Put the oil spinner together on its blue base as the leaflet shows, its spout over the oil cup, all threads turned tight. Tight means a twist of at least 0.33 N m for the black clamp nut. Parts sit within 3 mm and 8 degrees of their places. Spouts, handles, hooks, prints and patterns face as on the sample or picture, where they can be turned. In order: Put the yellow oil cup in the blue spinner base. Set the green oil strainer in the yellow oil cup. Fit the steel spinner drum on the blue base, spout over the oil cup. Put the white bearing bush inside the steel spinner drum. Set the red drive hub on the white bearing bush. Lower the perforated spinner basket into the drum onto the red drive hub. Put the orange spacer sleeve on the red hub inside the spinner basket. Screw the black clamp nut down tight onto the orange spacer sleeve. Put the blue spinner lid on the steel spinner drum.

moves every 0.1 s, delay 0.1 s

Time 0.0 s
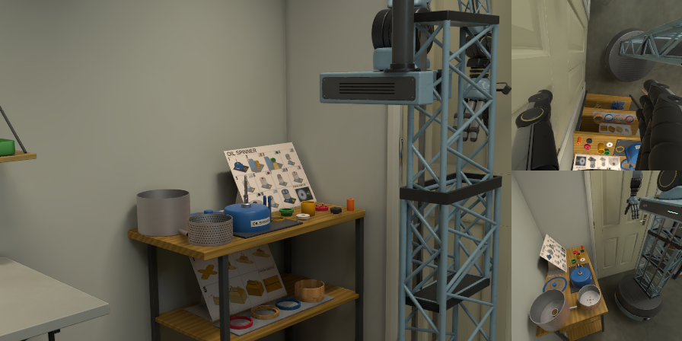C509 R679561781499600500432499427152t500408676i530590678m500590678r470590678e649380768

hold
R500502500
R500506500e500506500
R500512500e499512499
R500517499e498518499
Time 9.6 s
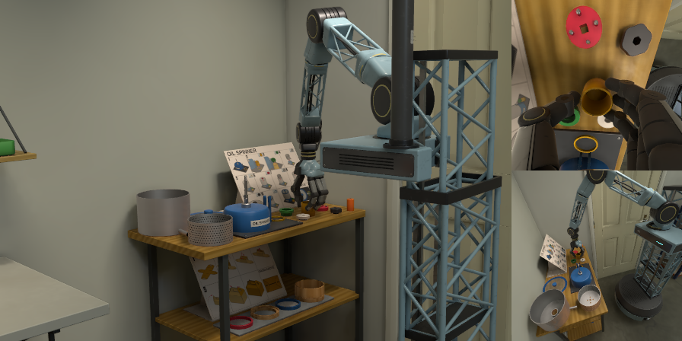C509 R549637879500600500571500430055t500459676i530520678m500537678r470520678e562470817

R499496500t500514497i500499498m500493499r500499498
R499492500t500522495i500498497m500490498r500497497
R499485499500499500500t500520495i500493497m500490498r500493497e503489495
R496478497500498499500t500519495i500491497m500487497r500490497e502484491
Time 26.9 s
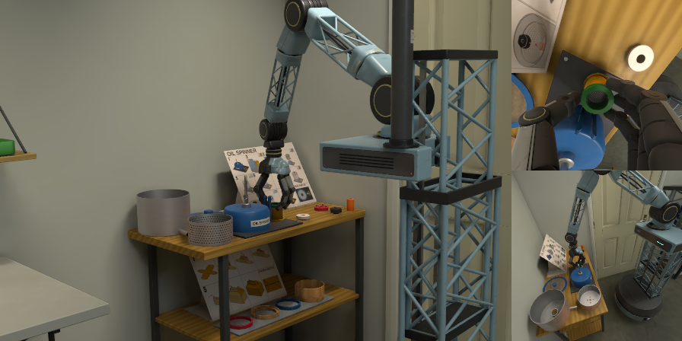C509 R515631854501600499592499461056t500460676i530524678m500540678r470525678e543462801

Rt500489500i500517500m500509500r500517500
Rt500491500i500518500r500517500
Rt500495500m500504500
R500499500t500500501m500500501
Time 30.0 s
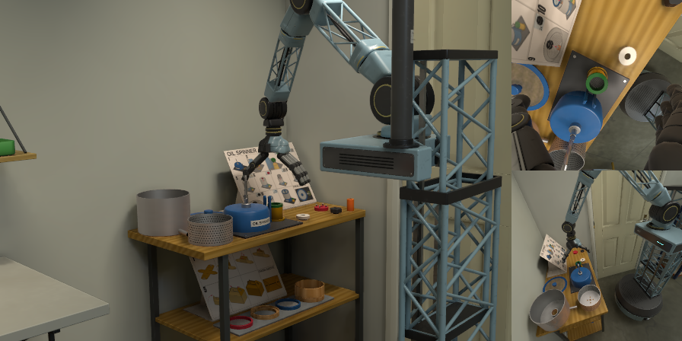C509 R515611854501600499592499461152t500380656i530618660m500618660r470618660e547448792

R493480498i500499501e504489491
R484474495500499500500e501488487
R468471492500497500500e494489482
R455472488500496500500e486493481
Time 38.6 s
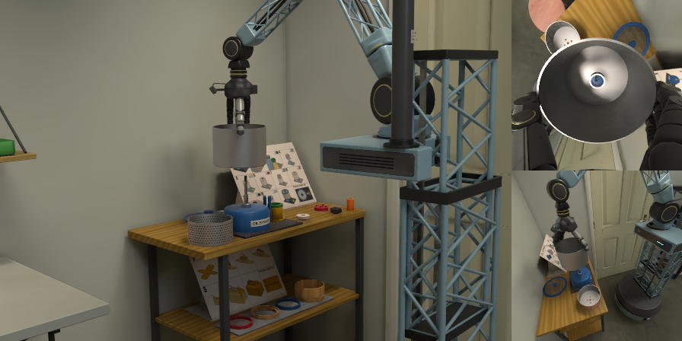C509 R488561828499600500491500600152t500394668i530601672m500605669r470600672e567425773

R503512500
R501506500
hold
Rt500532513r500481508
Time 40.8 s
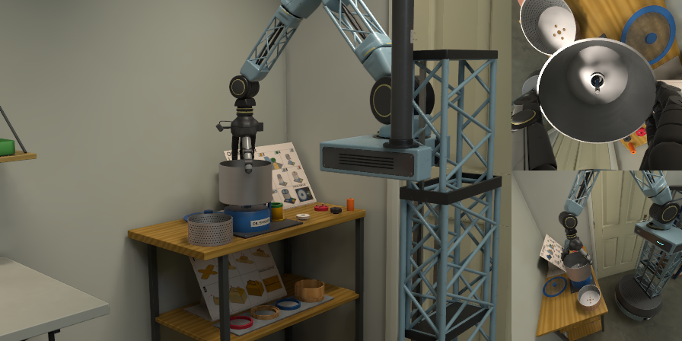C509 R489591827500600500489500599152t500394668i530601672m500605669r470600672e557436784

R501498500
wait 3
R500499500
R501500501
R501501501
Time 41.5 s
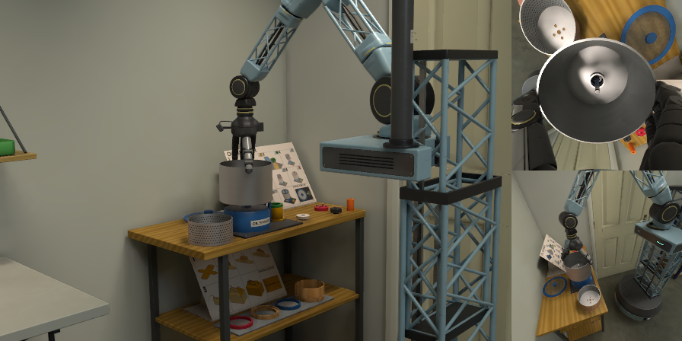C509 R489591828500600500489500599152t500394667i530600672m500605669r470600672e557436785

R501501500e500502503
R500501499e500502503
R500500500e500502502
R500500500e499502501
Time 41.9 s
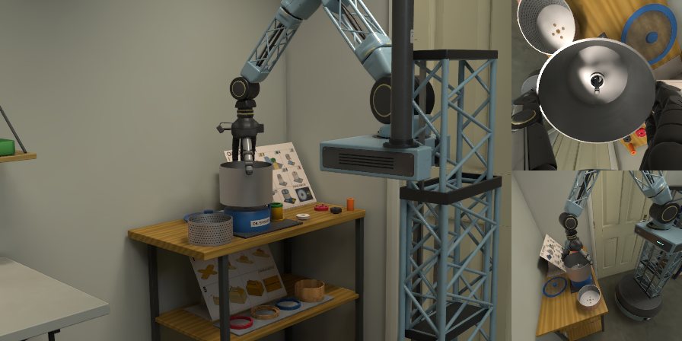C509 R490593828500600500489500599152t500394667i530600672m500605669r470600672e557437786

R500500500e499501500
R500501499m500483508r500480508e498502501
R500503499e498502501
R500504500e497503502
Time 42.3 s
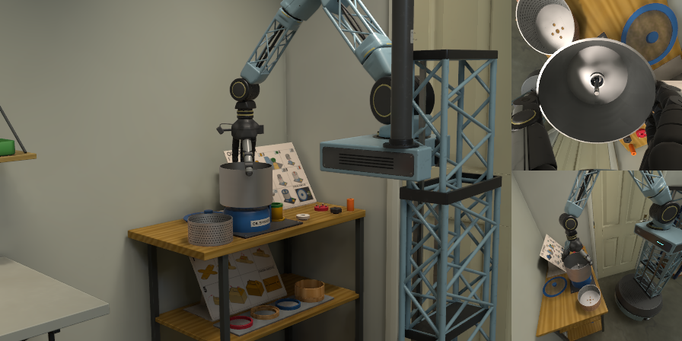C509 R489594828500600500489500599152t500394667i530600672m500605669r470600672e556438786

R501504500e497503502
R501504500e497503502
R501504500e498503502
R500503500500500500500e499503502
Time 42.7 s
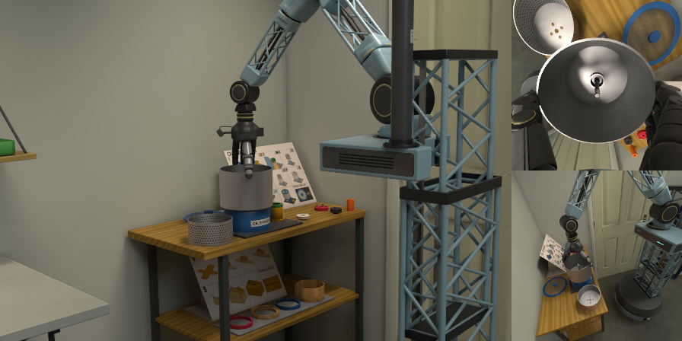C509 R490596828500600500490500599152t500394667i530600672m500605669r470600672e555439787

R500501500
R500500500
R501501500
R500498500
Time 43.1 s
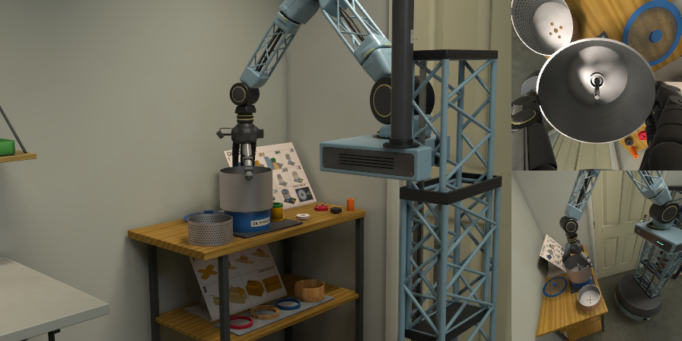C509 R489597828500600499490501599152t500394667i530600672m500605669r470600672e555440788

hold
hold
hold
hold
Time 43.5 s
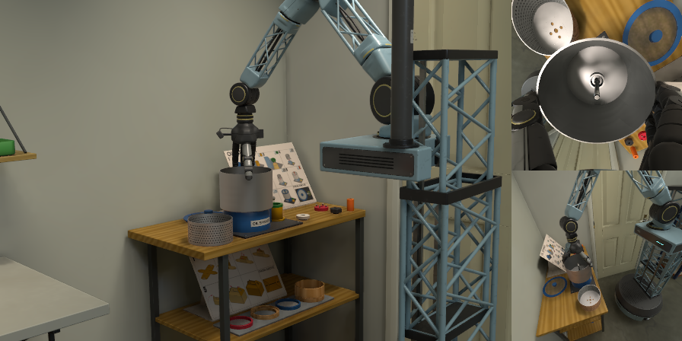C509 R489597828500600499490501599152t500394667i530600672m500605669r470600672e555440788

hold
R501498500501500500500t500528513i500488505m500486507r500481508
R501499500t500512507i500495503m500494504r500492504
Rt500501500i500501500m500501500r500501500
Rt500500499
Rt500500499i500500499m500500499r500500499
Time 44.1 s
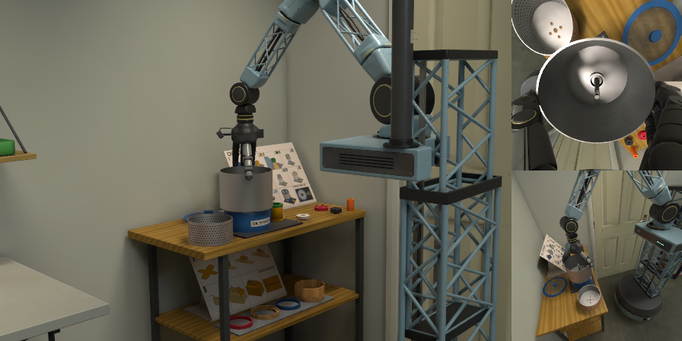C509 R490597828500600500490500599152t500392666i530602671m500606669r470602672e555440787

Rt500499500i500500499m500500499r500500499
Rt500498499i500502498m500502498r500502498
Rt500494496i500507494m500506495r500508494
Rt500492493i500512492m500509494r500512492
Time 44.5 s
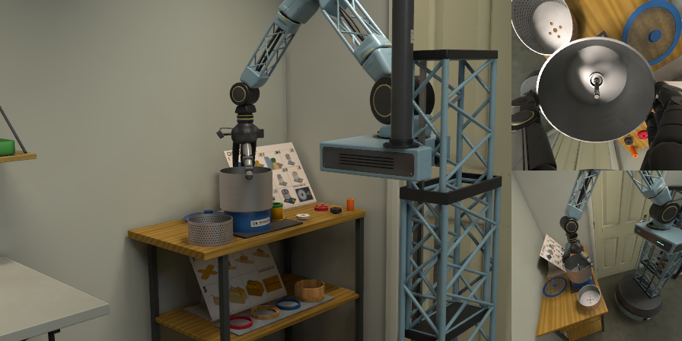C509 R490597828500600500490500599152t500390665i530603670m500607667r470603670e555439787

Rm500507495
Rt500496496
Rm500501499r500503498
hold
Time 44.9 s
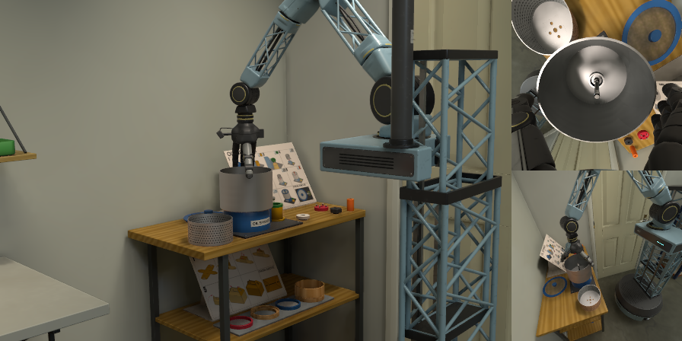C509 R490597828500600500490500599152t500384659i530614663m500615662r470614663e555439787

hold
R500494500
R500488500
R500482500
R500480500
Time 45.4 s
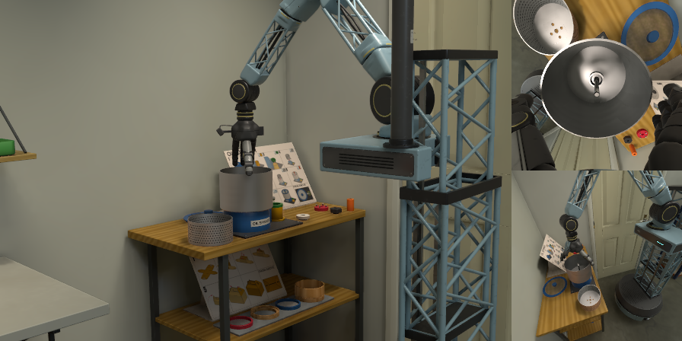C509 R490593828500600500490500599152t500384659i530614663m500615662r470614662e556437785

R500484500
R500491500
hold
hold
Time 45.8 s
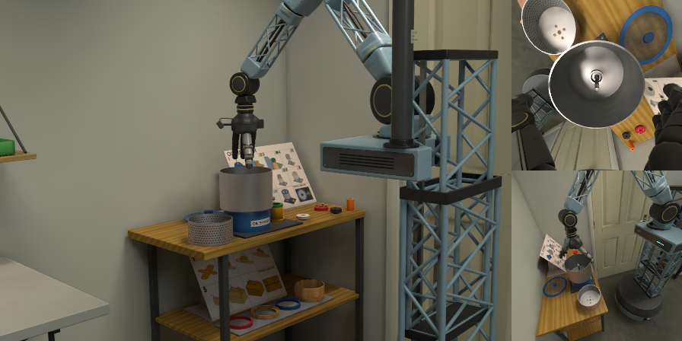C509 R490588828500600500490500599152t500384659i530614663m500615662r470614662e558435784

hold
R500499499
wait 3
R502500501t500504503i500497502m500496502r500496502
R504500502t500507506i500493505m500493505r500493505
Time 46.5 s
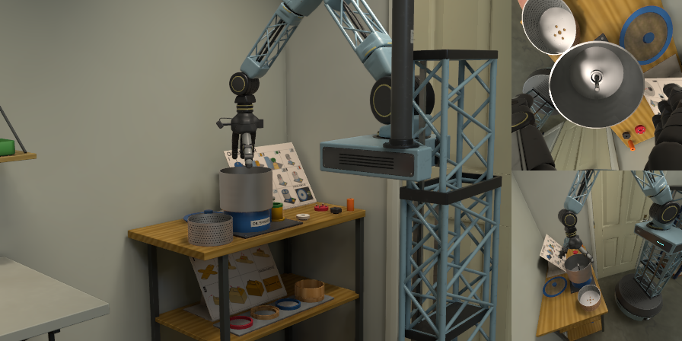C509 R489588828500600500490500599152t500384659i530614663m500615662r470614662e558435784

R506500504t500510508i500490507m500490507r500490507
R509500505t500512509i500490507m500489508r500489508
R513499507t500512509i500490507m500488508r500488508
R517498507500499500500t500512508i500489507m500488508r500488508
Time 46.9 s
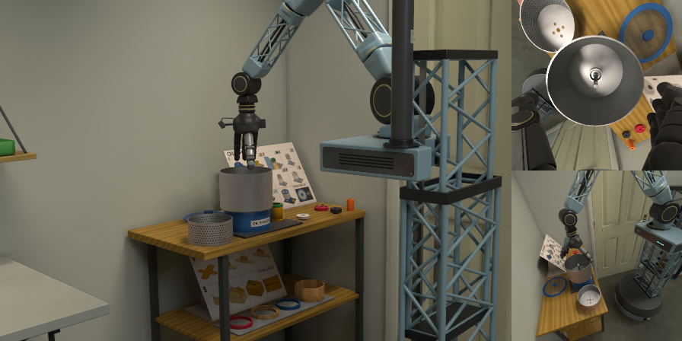C509 R492588829500600500490500599152t500394667i530604669m500604669r470604670e560434784

R521497507t500511507i500488507m500489507r500489507
R525497506500499500500t500512505i500488506m500489505r500489505
R529498508500499500500t500512503i500489503m500489503r500489502
R532501509i500490501m500489501r500489501
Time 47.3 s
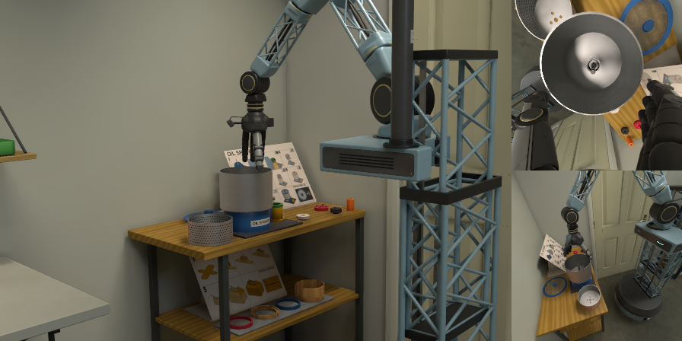C509 R501587832500600500488500599152t500407675i530591677m500591677r470590678e566432784

R532506512t500502500i500490500m500490500r500490500
R531511514t500496500i500491500m500490500r500490500e516503511
R529516516t500497500i500490500m500490500r500489500e513507515
R527519518t500502500i500490500m500490500r500489500e510509516
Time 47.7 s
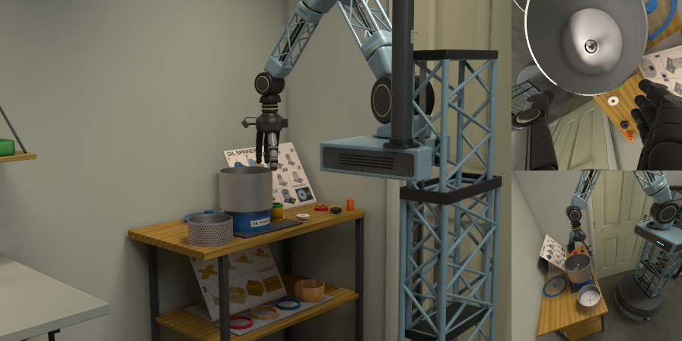C509 R515590837500600500488500599145t500410676i530578678m500577678r470576678e573433788

R524521517t500508500i500489500m500489500r500489500e507511517
R522522517t500510500i500489500m500489500r500489500
R522523518t500511500i500488500m500488500r500489500
R521525518t500511500i500488500m500488500r500488500
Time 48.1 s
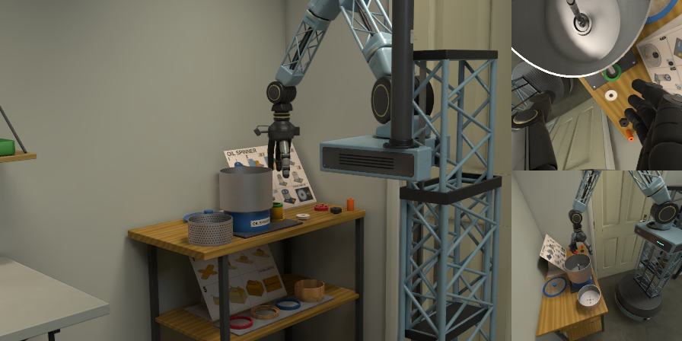C509 R524599844500600500488500599124t500417676i530565678m500565678r470563678e575438795

R520526518t500512500i500488500m500488500r500488500
R519526517t500512499i500488500m500488500r500488500
R518526517t500512499i500488500m500488500r500488500
R517527517t500512499i500495500m500495500r500495500
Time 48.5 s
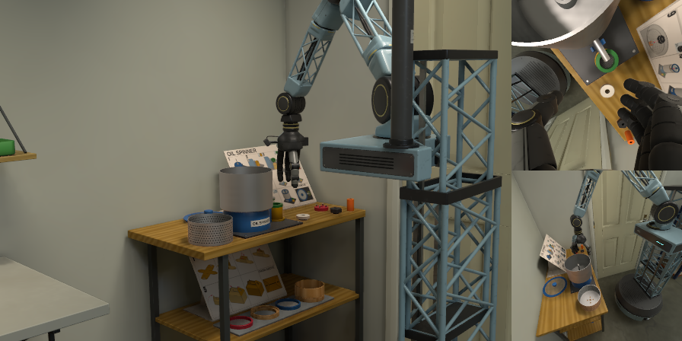C509 R533610851500600499488500599097t500430676i530551678m500550678r470550678e577445804

R516529516t500512500i500495500m500495500r500495500
R515529515t500513500i500496500m500497500
R513528515t500513500
R511527512t500512500
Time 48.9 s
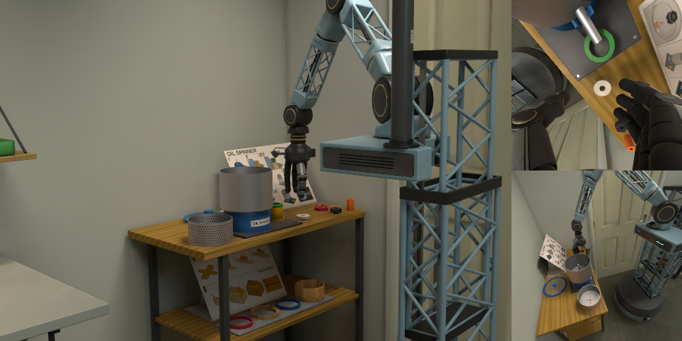C509 R540623859500600499488500599076t500445676i530544678m500544678r470544678e578454812

R508524509t500502500i500498500m500498500r500498500e501519514
R505520506t500510499i500493499m500493499r500493499e500516511
R503516503t500502500i500499500m500499500r500500499e498512508
R501513501t500503500i500499500m500499500r500500499e496509506
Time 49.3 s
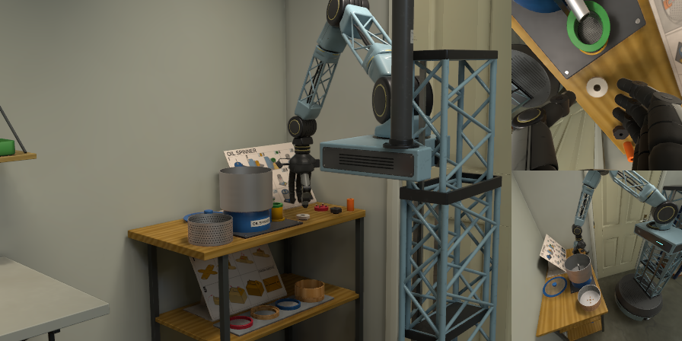C509 R542631861500600499488500599065t500452675i530541677m500541678r470540678e579461817

R500508501t500501501i500503501m500503501r500504501e497506503
R500506500m500502500e498504502
hold
R500501500i500501500
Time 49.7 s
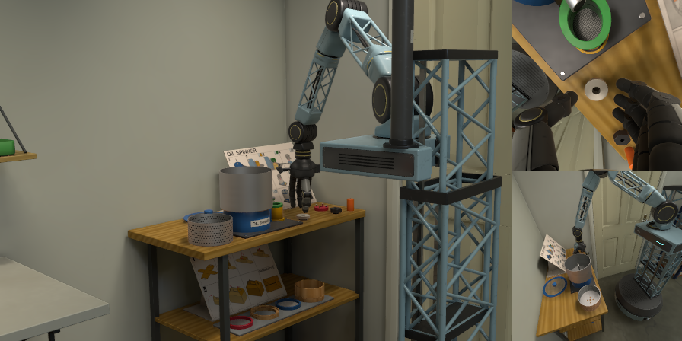C509 R542635862500600500488500599065t500454676i530542678m500542678r470543678e578463818

hold
hold
R500500500
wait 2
R500502499
R500505499
R500510500
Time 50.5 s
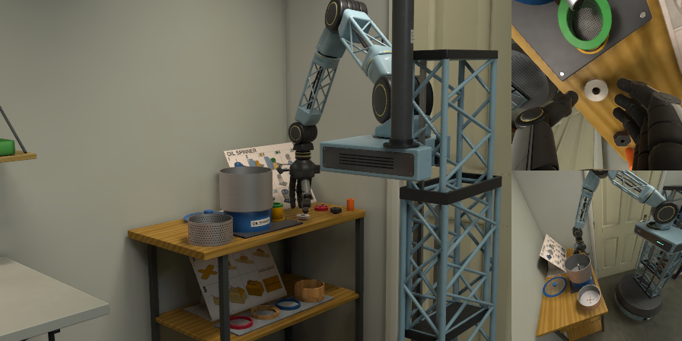C509 R542636861500600500488500599065t500455676i530543678m500543678r470544678e577464818

R500513500
R500515500
R499515499
R500511500
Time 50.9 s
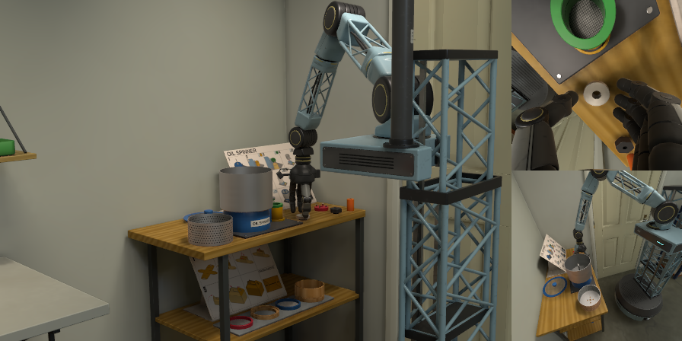C509 R542641862500600500488500599065t500455676i530543678m500543678r470544678e576468820

R500506500
hold
hold
hold
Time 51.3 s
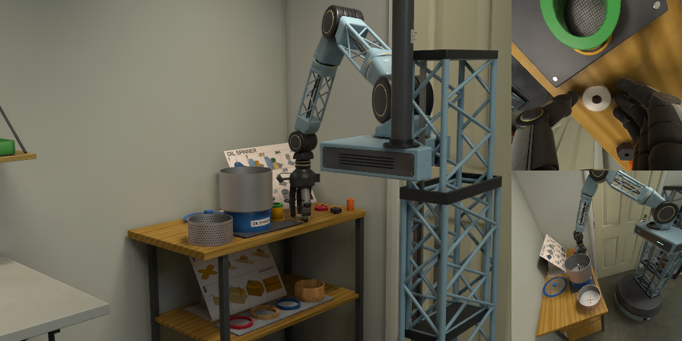C509 R542644861500600500488500599065t500455676i530543678m500543678r470544678e575470821

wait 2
R500501500t500504500i500496500m500497500r500496500
Rt500507500i500493500m500493500r500493500
Rt500510500i500490500m500490500r500490500
Rt500512500i500488500m500488500r500488500
Rt500513500i500488500m500488500r500488500
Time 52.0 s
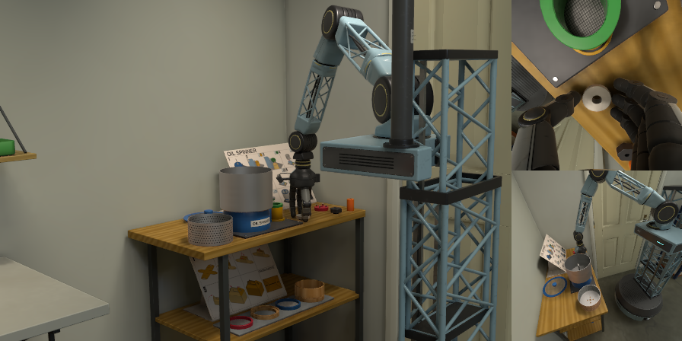C509 R542644861500600500488500599049t500462676i530534678m500534678r470535679e575470821

R499501501t500505500i500488500m500497500r500488500
Rt500500499i500488499m500501499r500488499
Ri500488500r500488500
R500501500t500506498i500499499m500496499r500499499
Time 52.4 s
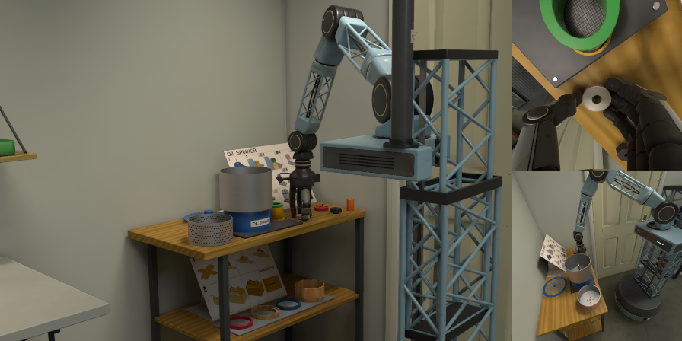C509 R542644862500600500488500599049t500463676i530520678m500535678r470521678e575470821

Rt500512498i500500499m500492499r500499499
Rt500518496i500498498m500489499r500498498
Rt500519495i500495498m500488498r500495498
Rm500485497r500494498
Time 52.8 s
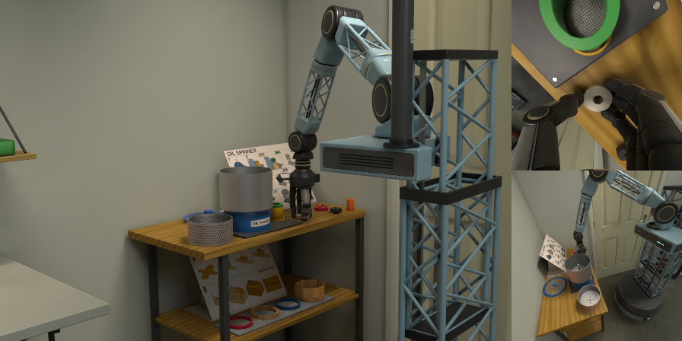C509 R542644862500600500488500599046t500468676i530520677m500536679r470520677e575470821

R500497500i500494498m500483496
R500493500
R500485500r500496499
R500478499
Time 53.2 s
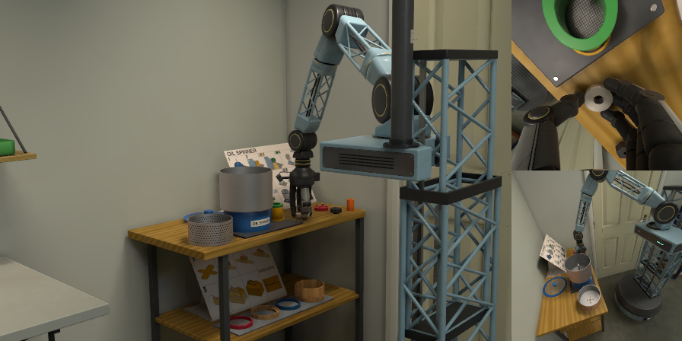C509 R542641862500600500488500599045t500468676i530520677m500536679r470519677e576467820

R499468498
R496461497
R491453495e508467479
R487448490500501500500e507464474
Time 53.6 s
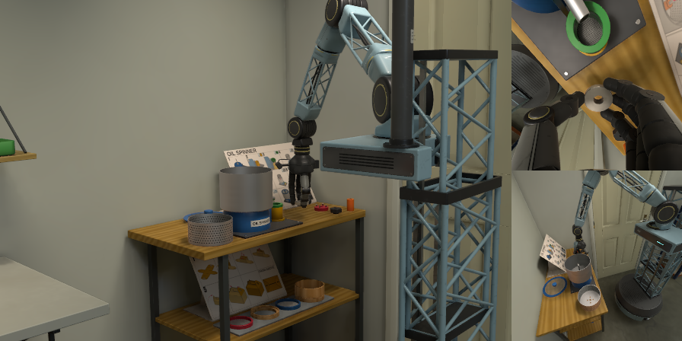C509 R540625861499600500488500599045t500468676i530519677m500536679r470519677e578456813

R482445486e504462470
R478443484500501500500e501463467
R474444482e498465466
R471446480500501499500e497468465
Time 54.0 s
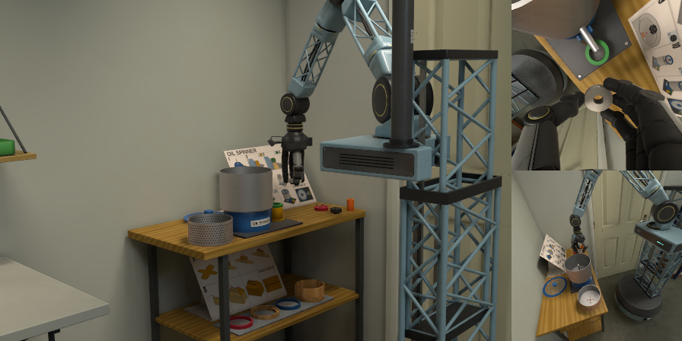C509 R532602854499600501489499599045t500468676i530519677m500536679r470519677e579440799

R467450477500501499500
R463455474500501500500
R458463472500501500500
R453472469500501500500
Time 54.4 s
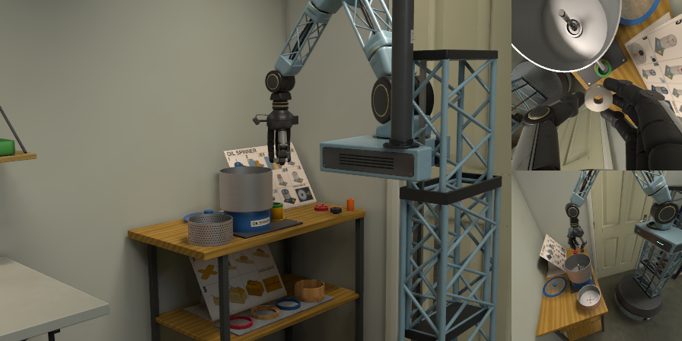C509 R515582843500600502491498600045t500468676i530519677m500536679r470519677e575430786

R448486467500501500500
R448499467
R453513469e471510498
R461523475e472514504
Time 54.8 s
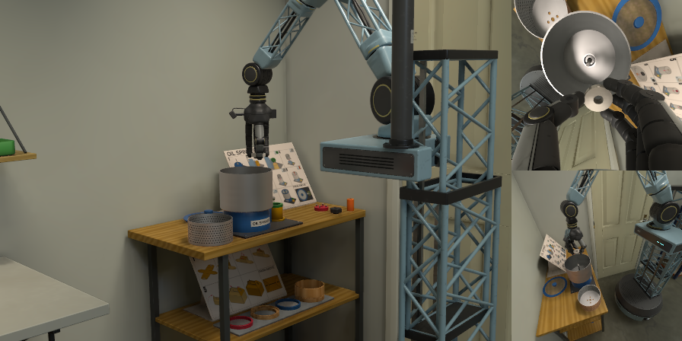C509 R496582831500600503492497600045t500468676i530519677m500536679r470519677e563430780

R476526485
R489522493
R498514498
R500507500
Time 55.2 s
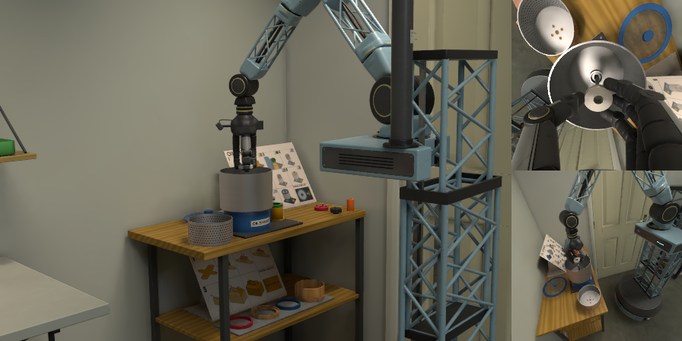C509 R490591827500600502492498600045t500468676i530519677m500536679r470519677e556435783

R500503500
hold
hold
hold
hold
